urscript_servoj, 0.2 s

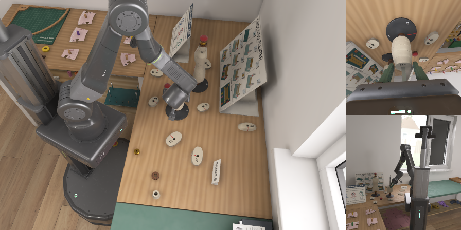R joints -36 40 104 63 45 -126, 318 320 139, -24 60 -77, -93 -37 0, 53. Torso joints 502. Base. Camera 634 -337 1096, -25 48 -84, 88 47 1
servoj([-0.6207, 0.6924, 1.8229, 1.0967, 0.7781, -2.2010])
rq_move(132)
set_torso([0.502])
set_base([0.000, 0.000, 0.0000])

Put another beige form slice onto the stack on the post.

servoj([-0.6201, 0.6917, 1.8228, 1.0955, 0.7787, -2.1998])
rq_move(117)
set_base([0.000, 0.000, -0.0001])
